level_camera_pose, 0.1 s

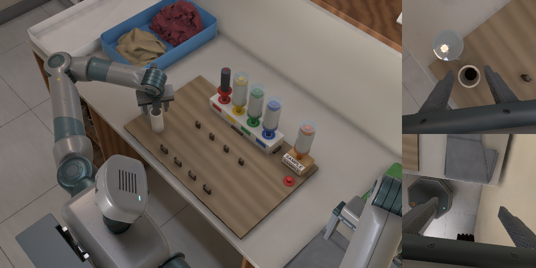R 341 983 404, 0 100 0, 68 0 -74, 128. L -177 1335 1130, -8 94 33, 98 0 22, 64. Base. Camera 1461, 0 80 60, 100 0 0
R585746351500600500568500426128 L456834532492594533598500522064 B500500500

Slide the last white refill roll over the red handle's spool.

L456840532492594533598500522064
